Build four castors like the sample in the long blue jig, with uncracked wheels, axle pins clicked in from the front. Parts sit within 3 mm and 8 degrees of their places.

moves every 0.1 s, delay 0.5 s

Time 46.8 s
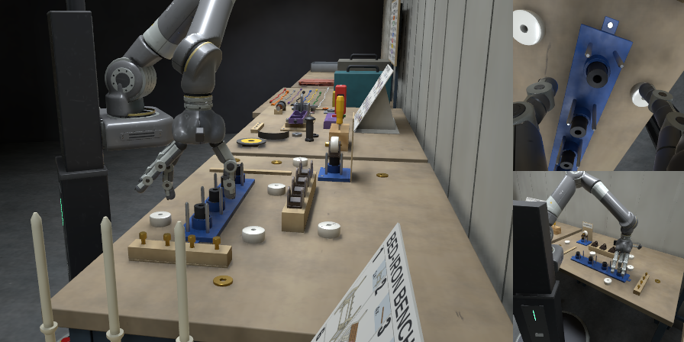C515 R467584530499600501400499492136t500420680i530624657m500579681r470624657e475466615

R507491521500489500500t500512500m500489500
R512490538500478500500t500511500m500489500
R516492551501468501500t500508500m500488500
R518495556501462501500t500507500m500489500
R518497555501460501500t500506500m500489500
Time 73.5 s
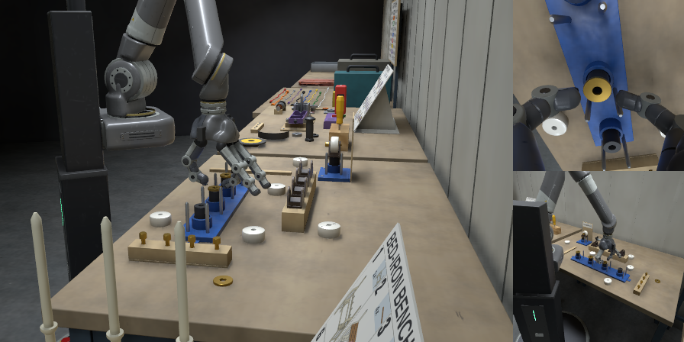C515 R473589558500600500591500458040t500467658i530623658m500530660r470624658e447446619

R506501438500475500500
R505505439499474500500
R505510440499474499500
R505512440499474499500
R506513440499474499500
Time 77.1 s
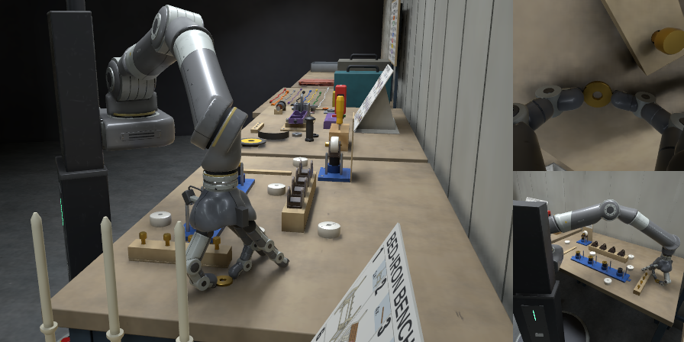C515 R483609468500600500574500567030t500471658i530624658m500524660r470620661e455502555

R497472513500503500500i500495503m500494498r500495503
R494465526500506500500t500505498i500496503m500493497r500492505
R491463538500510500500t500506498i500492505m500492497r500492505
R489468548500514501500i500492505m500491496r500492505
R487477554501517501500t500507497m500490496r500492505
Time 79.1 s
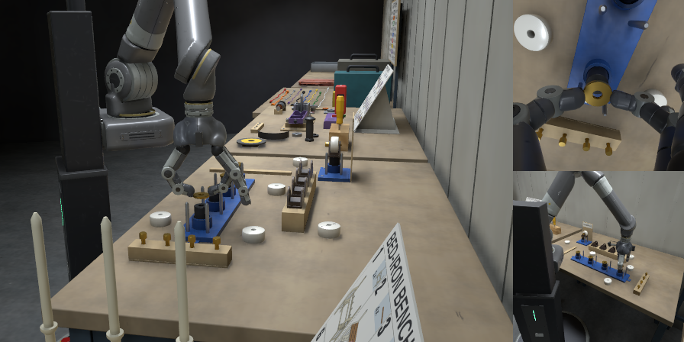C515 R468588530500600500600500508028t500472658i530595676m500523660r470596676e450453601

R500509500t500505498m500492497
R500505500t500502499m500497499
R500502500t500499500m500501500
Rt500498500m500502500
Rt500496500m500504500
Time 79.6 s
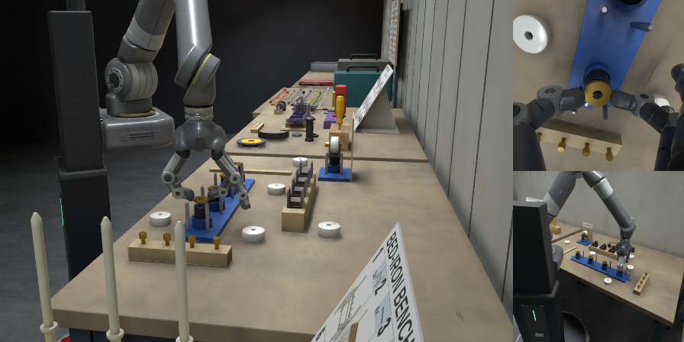C515 R468592530500600500600500508028t500472658i530595676m500523660r470596676e451454600

Rt500495500i500502499m500506500r500502499
Ri500515492r500514492
Rt500498500i500517491r500517491
Ri500516490r500516490
Ri500515489r500514490
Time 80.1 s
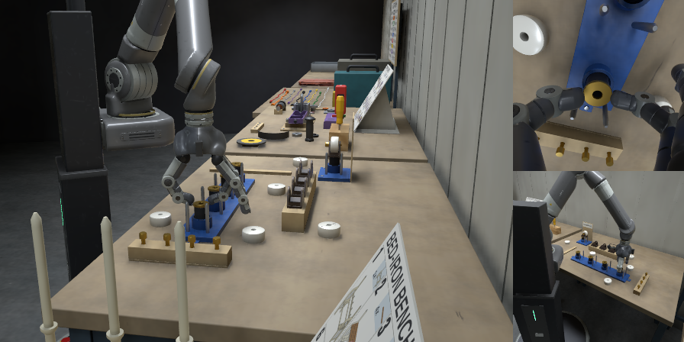C515 R468593530500600500600500508031t500471658i530595676m500525660r470596676e451455599

R500496500i500512490r500512491
R500492500i500509493
R500490500i500505496r500505496
R499492500
R500496500
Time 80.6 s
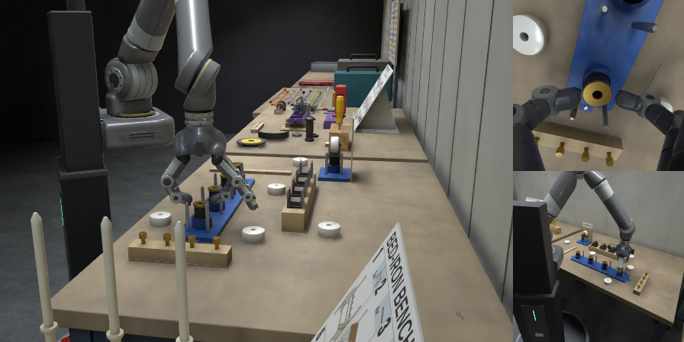C515 R468593530500600500600500508039t500467658i530615665m500530660r470615664e451455599

R500499500
hold
hold
Rt500498502m500503502
Rt500487512m500515512
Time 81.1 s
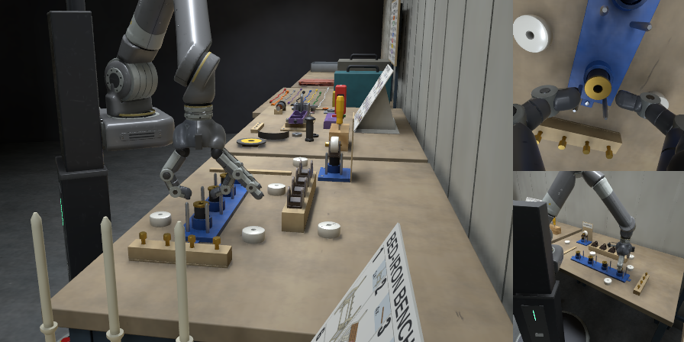C515 R467589530500600500600500508039t500467658i530624657m500530660r470624657e450453601

Rt500465520m500537519
Rt500453516m500545515
Rt500455506m500538506
hold
Rt500486497m500513498
hold
Rt500498499m500504499
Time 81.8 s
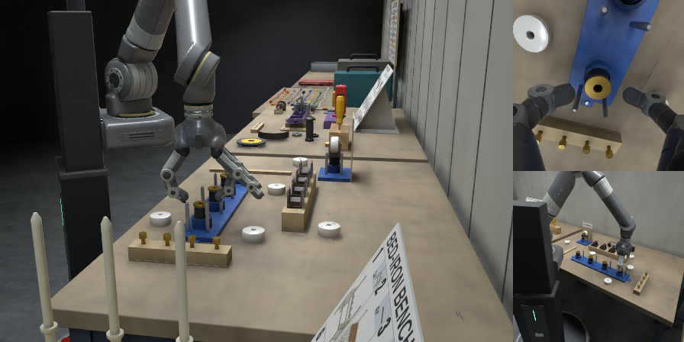C515 R467589530500600500600500508088t500446675i530624657m500557677r470624657e450453601

R502495502500501500500t500507500m500491500
R506486505t500511500m500488500
R515480513501501500500t500511500m500489500
R528478524502503499500t500509499m500490499
R538480532503504500500t500507499m500490499
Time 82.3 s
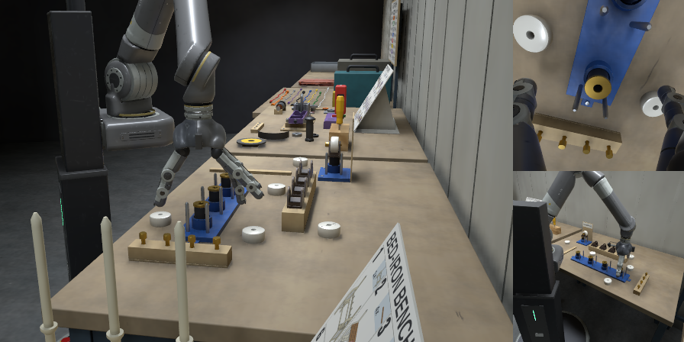C515 R467589530500600500600500508152t500409676i530624657m500590678r470624657e450453601

R543483536505505500500t500506499m500490499
R544487537505505499500t500506500m500488500
R545491537505506499500t500507500m500487500
R545495539506507500500t500508500m500487500
R546497539506506500500t500509500m500488500
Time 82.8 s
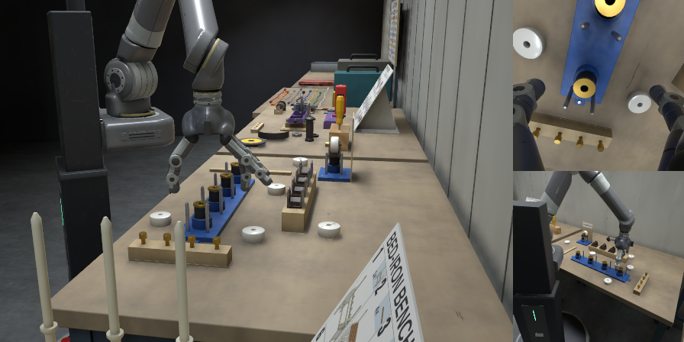C515 R477580538501600502600499504128t500422676i530624657m500573678r470624657e448449610

R546497538506506499500t500509500m500488500
R545498538506506499500t500509500m500488500e517507511
R544501537505505499500t500510500m500488500
R542504535504504500500t500510500m500488500
R533507528503503500500t500510500m500495500
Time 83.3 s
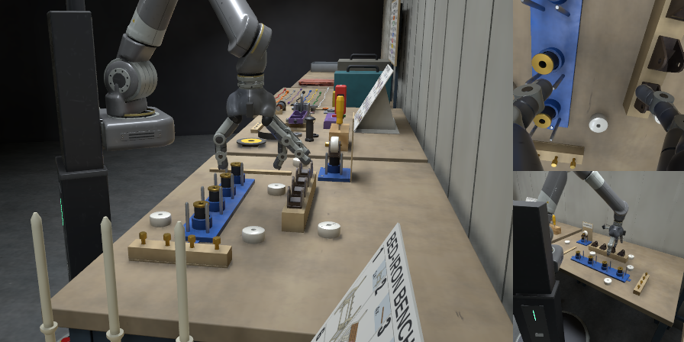C515 R501575559501599511600499493100t500432676i530624657m500555678r470624657e453450617

R520509517502502499500t500509500m500495500
R510508508t500511500
Rt500512500
Rt500512500
Rt500501500m500496500
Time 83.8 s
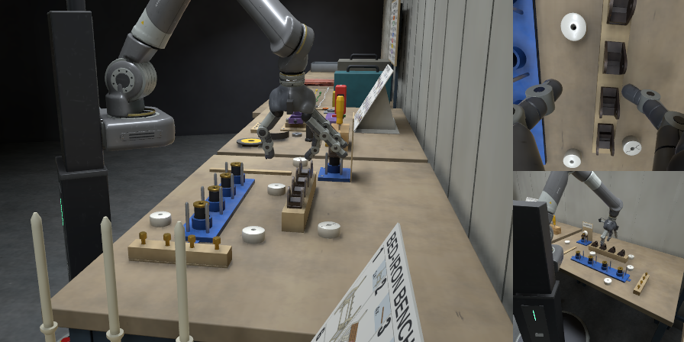C515 R525575580502598519599501483069t500445676i530625657m500537678r470624657e462454623

Rt500503499i500497503m500491498r500497503
R500505500i500500499m500499500r500500499
R499512500t500508499i500499501m500495499r500499501
R499519500t500504500i500502498m500505501r500502498
R499522500
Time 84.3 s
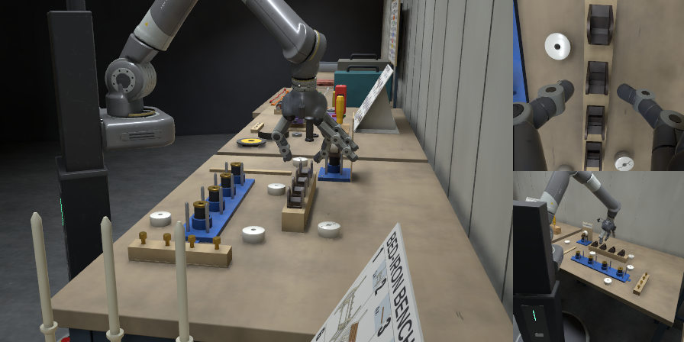C515 R528578583504598520598500482051t500460676i530625657m500534678r470624657e464455623

R500521500t500504501m500497501
R500515500m500496500
R500509500t500505500m500495500
Rt500505500m500495500
Rt500506500m500495500
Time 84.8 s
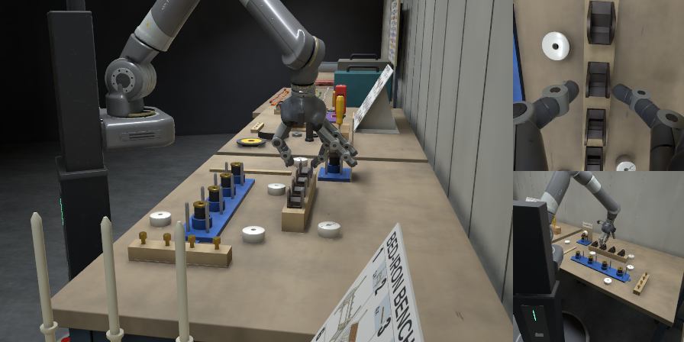C515 R528584583504598520598500482043t500464675i530624657m500530677r470624657e467458621

R499500500t500505500m500495500
Rt500503499i500503497m500494498r500503497
Rt500511496i500500499m500481493r500500499
Rt500518493i500496503m500470487r500496503
R500496500t500521492i500494505m500467485r500494505
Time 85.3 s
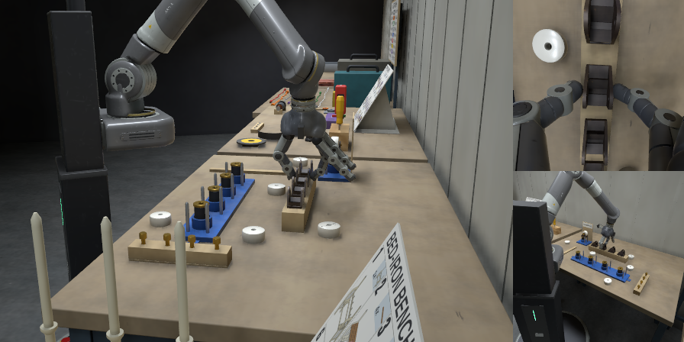C515 R528590583504598520598500482033t500470676i530621660m500526678r470621660e469460621

R500488500t500522492i500494504m500467485r500494504
R500479499t500521492i500496503r500496503
R500473500i500496502r500496502
R499471501i500494504r500495503
R497471503
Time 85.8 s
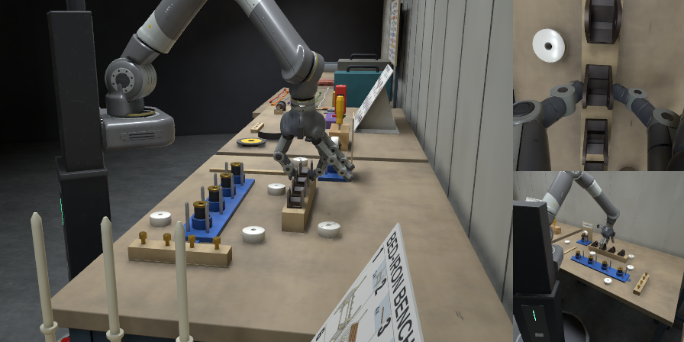C515 R528590583504598520598500482028t500472675i530615665m500524678r470615665e469460621

R486474510i500494503r500493504
R470480521
R458485530
R452489535i500495502r500496502
R450492536i500494503r500496502
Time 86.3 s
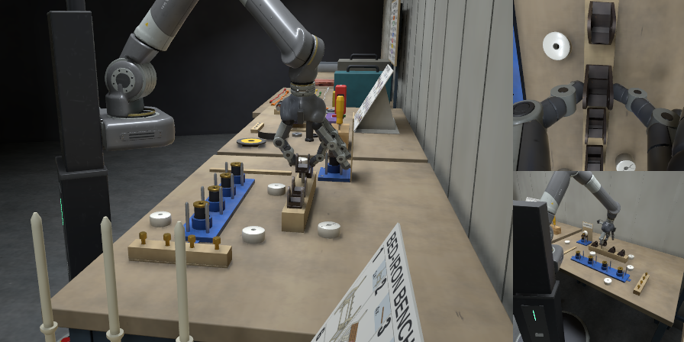C515 R528578583504598520598500482028t500473675i530607670m500524678r470608670e462454623

R450493535
R451496534501500501500i500496502r500497501
R454501533
R464507526
R478511516r500498501
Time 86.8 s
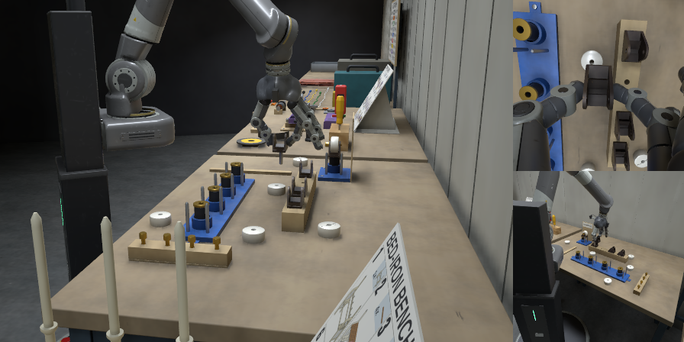C515 R508569597505598520598499482028t500473675i530600674m500524678r470600674e437441629

R490510508
hold
R499500500
hold
hold
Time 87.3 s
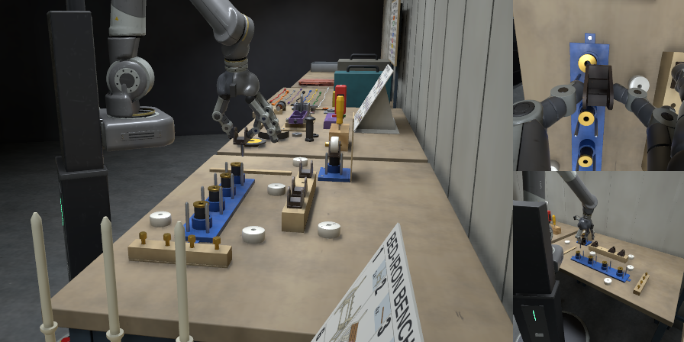C515 R485570613505598520598499482028t500473675i530595676m500524678r470596676e414437630

R500505500
R499512500499500500500
R499517500
R499519500
R500518500500500499500
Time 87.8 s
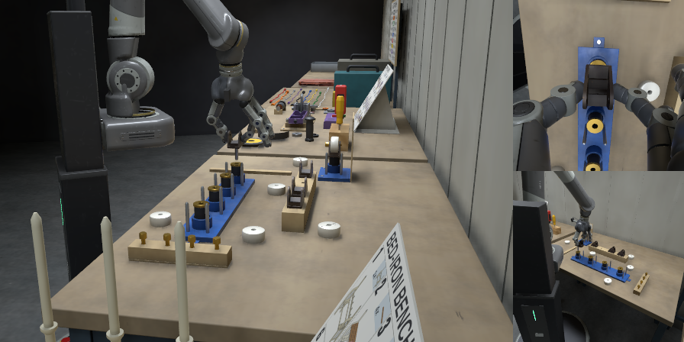C515 R483572614504598521598500482028t500473675i530595676m500524678r470595676e414437630

R500515500
R499511500
R499509500t500516495m500475490
R500506500t500505498m500491497
Rt500499500m500501500
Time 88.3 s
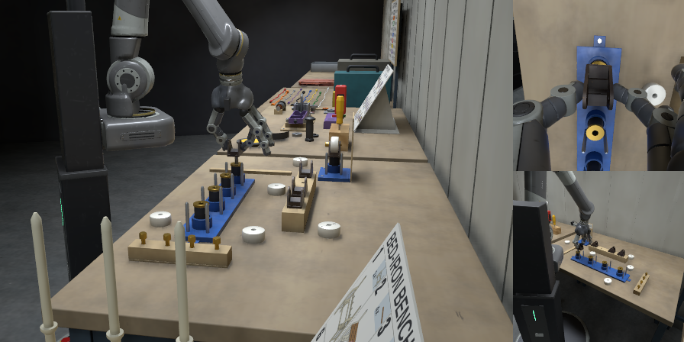C515 R483580614504598520598500482028t500473675i530595676m500524678r470595676e423438631

Rt500498500m500502500
Rt500497500m500503500
Rt500496500m500503500
Rt500494500i500514492m500506500r500515492
Rt500496500i500519489r500519489
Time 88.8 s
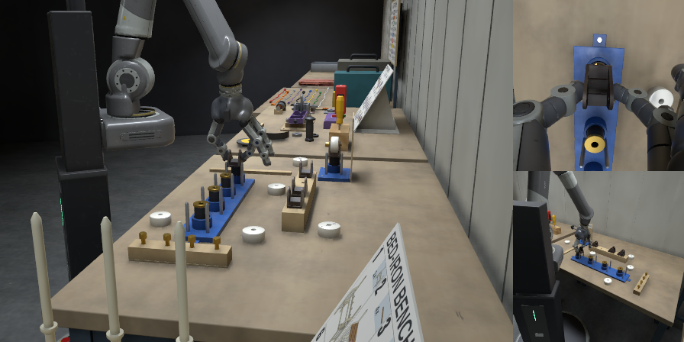C515 R483585614504598520598499482029t500472675i530595676m500525678r470595676e428439631

Rt500498500i500523486r500518489
R500498500i500516488r500515489
R500490500i500510492r500512491
R500479501i500506495r500508493
R503472504500498501500r500504496
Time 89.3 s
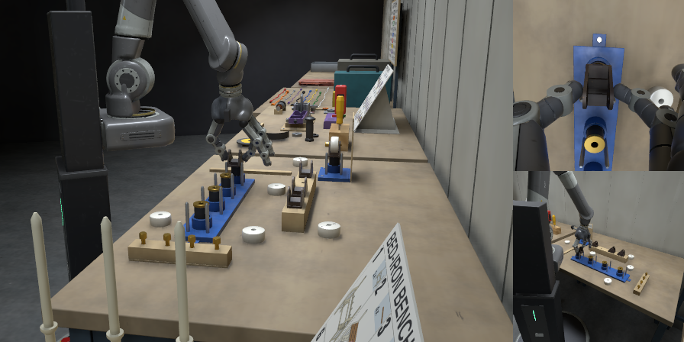C515 R483585614505598520598499482041t500466676i530602673m500530678r470603673e428439631

R509472510499493502500t500495500m500505500r500501499
R523481525498482505500t500492500m500508500r500503497
R535491540498471508500r500503497
R540500546499464510500r500505496
R539505544502462511500r500503497
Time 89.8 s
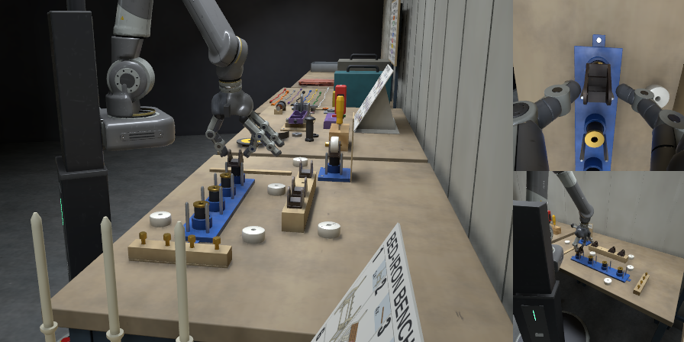C515 R483579615505598520598499482044t500465676i530624658m500533678r470623659e419438631

R535506540504462512500
R534507539506462512500r500505496
R533508538509463513500r500503497
R532508537511465513500
R533508537514467514500r500505496
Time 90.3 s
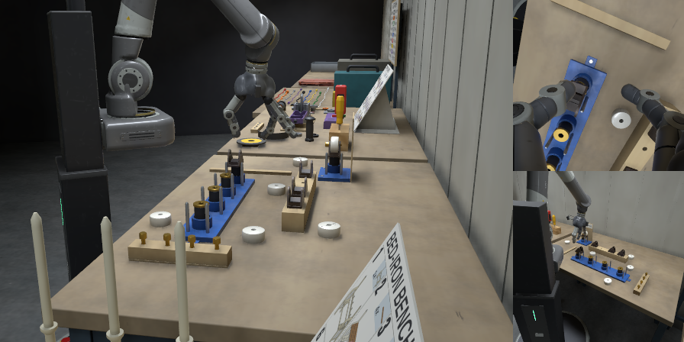C515 R498572632484598514595512529059t500458676i530625657m500540678r470621660e438442638

R533507537515468514500r500505496e553547512
R532508536515472513500e548549512
R529508535515477512500
R527511532514480511500
R525524527511484509500
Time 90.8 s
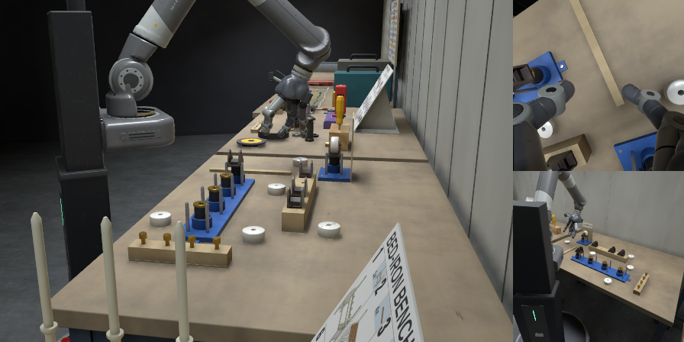C515 R515576653453588505548521585059t500458676i530625657m500540678r470619662e470460646

R520535523509489507500
R511533513505494504500
R503523503
R500511499
hold
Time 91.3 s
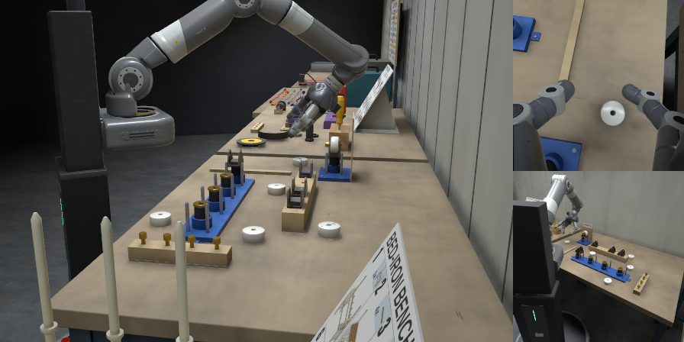C515 R531580673433574499500501600059t500458676i530625657m500540678r470624657e493490653

hold
hold
R501507499
R503515498
R502521498
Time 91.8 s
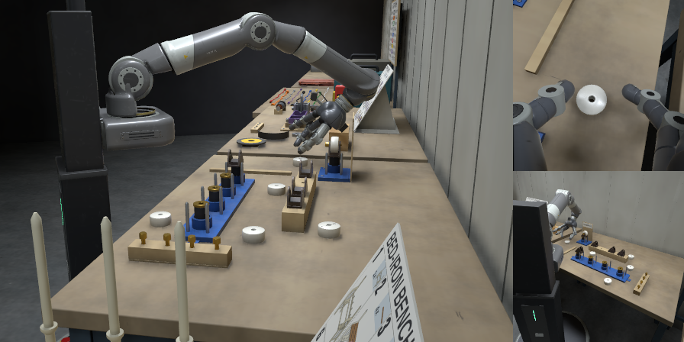C515 R535593677429570498492495600059t500458676i530625657m500540678r470624657e498502654

R501521499t500504500m500496500
R500517500501500499500m500495500
R500512500t500505500m500495500
R500506499t500500501m500495500
Rt500499500m500495500
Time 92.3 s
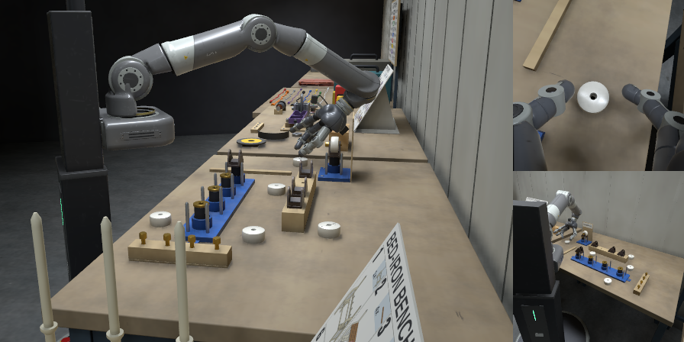C515 R536597677429570498492495600059t500458676i530625657m500540678r470624657e499506654

Rm500495500
Rm500495500
Rm500495500
Rt500505499i500499501m500494498
Rt500514497i500496504m500482494r500497503
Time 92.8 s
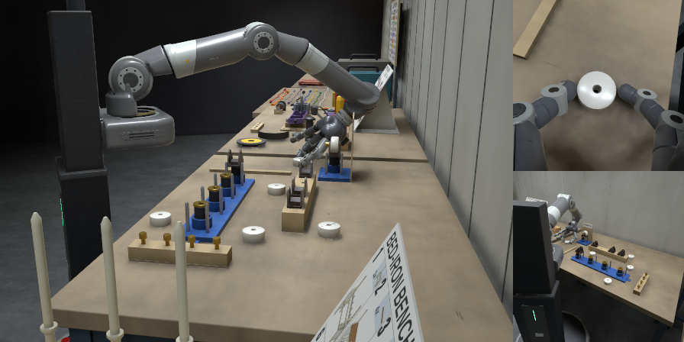C515 R536604677429571499492494600050t500461676i530625657m500534678r470624657e500509654

Rt500522495i500493506m500471489r500493506
R500499500t500523494i500491508m500469488r500493506
R500495500t500523494i500491507m500468488r500492506
R500489500i500493505r500492506
R500480500499500500500i500494504r500492506
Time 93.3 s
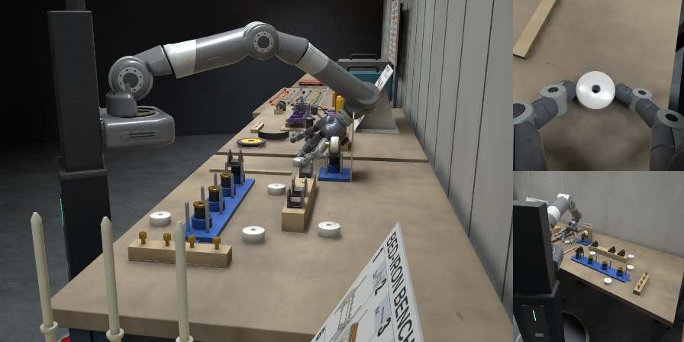C515 R536604677429571499492494600044t500461675i530624658m500529677r470624658e500509654

R499472499498501500500i500495503r500492505
R495459495496504500500i500495503m500467487r500493504
R491450490493508499500i500494503r500495503
R486453482486514498500i500494503r500494503
R480464476480521498500i500494503r500494503
